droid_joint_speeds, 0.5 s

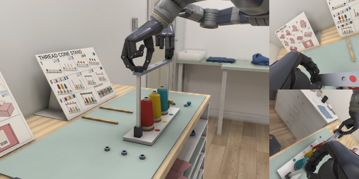R joints 33 87 -79 87 117 -82 -58, 426 -46 250, 0 -1 -100, -37 93 -1, 20, tips 14 28 124, 24 64 125, 6 63 125, -10 40 61, -21 40 55. L joints 68 98 -84 126 63 -87 87, 423 265 250, 0 0 -100, -89 -45 0, 20, tips 16 -28 124, 24 -61 125, 6 -65 126, -10 -40 64, -21 -39 57. Torso joints 621. Base. Camera 117 961 372, 40 -88 -25, -91 -42 0

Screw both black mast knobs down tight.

[0.36, 0.45, -0.32, 0.76, -0.73, 0.97, 2.16, 0.95, 0.001, 0.008, -0.004, 0.000, -0.006, -0.003, 0.001, -0.005, -0.002, 0.000, 0.000, -0.004, -0.001, 0.001, -0.006, 0.52, -0.19, 0.05, -0.23, 0.79, 0.87, -2.29, 0.96, 0.001, -0.013, -0.005, -0.001, 0.008, -0.003, 0.000, 0.008, -0.004, 0.000, 0.000, -0.010, -0.001, -0.002, -0.007, -0.001, 0.000, 0.000, 0.000]
